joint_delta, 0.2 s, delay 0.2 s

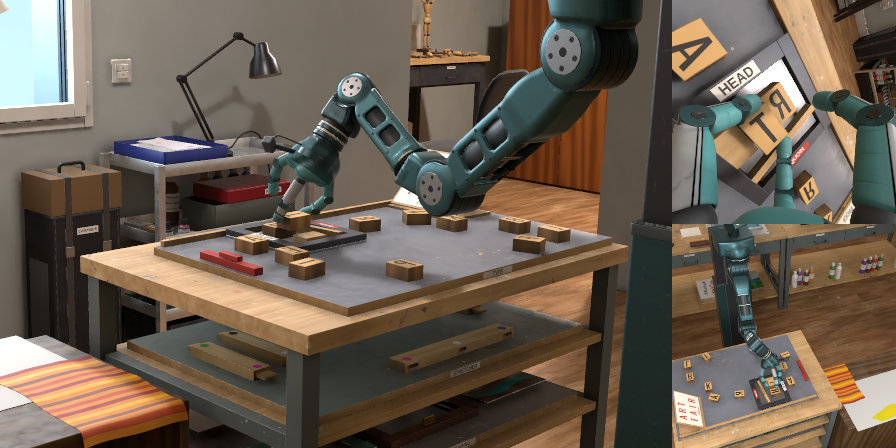R joints 8 42 83 38 -110 61, 677 -11 941, 60 -2 -80, 36 -88 30, 59, tips 0 -36 153, 37 21 152, -31 18 152. Torso joints 620. Base. Camera -729 1382 1347, 66 -72 -22, -73 -68 3

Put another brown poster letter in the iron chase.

R501487487495522483485t500507499i500500500m511494497 B500500500
